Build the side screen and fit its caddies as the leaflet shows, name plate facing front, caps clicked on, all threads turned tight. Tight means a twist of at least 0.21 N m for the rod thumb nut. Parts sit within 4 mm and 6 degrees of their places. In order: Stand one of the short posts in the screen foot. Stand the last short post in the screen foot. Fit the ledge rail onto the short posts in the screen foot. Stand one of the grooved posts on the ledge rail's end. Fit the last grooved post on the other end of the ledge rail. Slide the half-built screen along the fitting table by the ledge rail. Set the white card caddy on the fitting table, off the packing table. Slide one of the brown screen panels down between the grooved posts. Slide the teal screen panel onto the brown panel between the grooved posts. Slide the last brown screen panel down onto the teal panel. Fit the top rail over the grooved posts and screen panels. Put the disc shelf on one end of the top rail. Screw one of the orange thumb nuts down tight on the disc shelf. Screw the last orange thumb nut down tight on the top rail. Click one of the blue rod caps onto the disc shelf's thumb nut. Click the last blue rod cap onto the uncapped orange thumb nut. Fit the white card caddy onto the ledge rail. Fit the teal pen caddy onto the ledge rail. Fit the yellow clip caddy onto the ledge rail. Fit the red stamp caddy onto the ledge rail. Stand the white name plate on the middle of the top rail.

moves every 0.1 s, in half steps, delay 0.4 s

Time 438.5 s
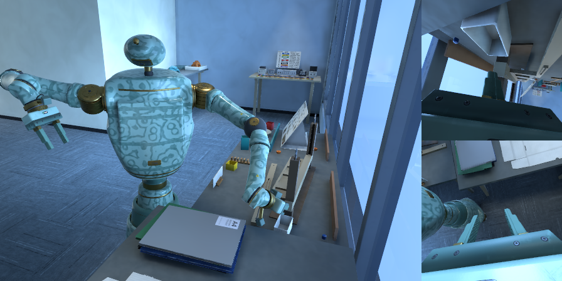C520 R372590481545588484467500406056e301545545 L581659493569554548443500582000e549586525

L509504516
L505502514
L505500511
L505500511
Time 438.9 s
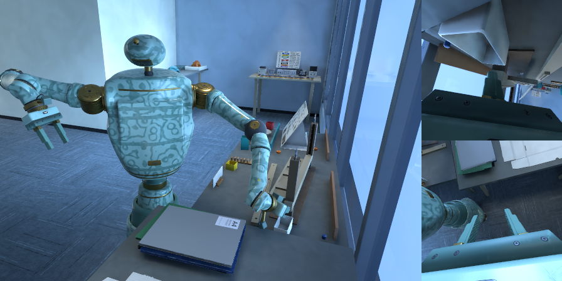C520 R372590481545588484467500406056e301545545 L584665498568555548442500581000e550590527

L507500512
L506502515
L506502515
hold
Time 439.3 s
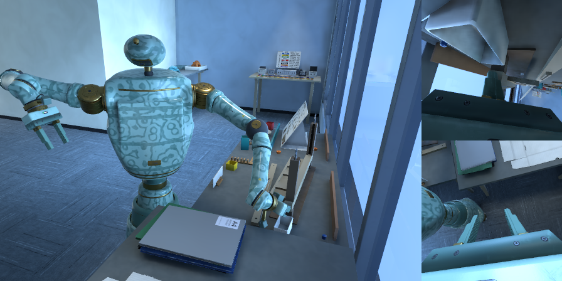C520 R372590480545588484467500406056e301545545 L585665500569555548442501582000e552589529

hold
L507502517
L510502520
L512502523
L514502529
